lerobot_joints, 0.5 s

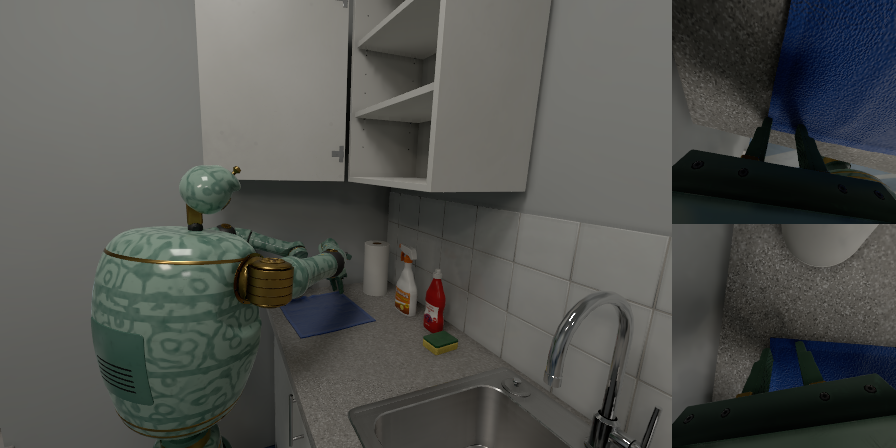R joints 90 7 -88 39 -135 89 31, 693 -143 24, 27 -10 -96, -37 -93 -1, 33. L joints 99 -1 -109 61 -108 110 -15, 492 18 19, -24 19 -95, -63 -77 0, 33. Torso joints 323. Camera -492 -658 562, 90 40 -18, 41 -91 2
{"right_j1.pos": 90.0, "right_j2.pos": 7.1, "right_j3.pos": -88.2, "right_j4.pos": 39.4, "right_j5.pos": -135.5, "right_j6.pos": 89.0, "right_j7.pos": 30.8, "right_grip.pos": 30, "left_j1.pos": 99.2, "left_j2.pos": -1.4, "left_j3.pos": -109.4, "left_j4.pos": 61.0, "left_j5.pos": -108.0, "left_j6.pos": 110.1, "left_j7.pos": -15.3, "left_grip.pos": 30, "t1.pos": 323.1}

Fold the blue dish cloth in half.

{"right_j1.pos": 89.1, "right_j2.pos": 6.4, "right_j3.pos": -88.0, "right_j4.pos": 37.8, "right_j5.pos": -135.4, "right_j6.pos": 87.8, "right_j7.pos": 30.6, "right_grip.pos": 30, "left_j1.pos": 98.5, "left_j2.pos": -1.7, "left_j3.pos": -109.6, "left_j4.pos": 60.2, "left_j5.pos": -108.2, "left_j6.pos": 109.3, "left_j7.pos": -15.2, "left_grip.pos": 30, "t1.pos": 322.8}
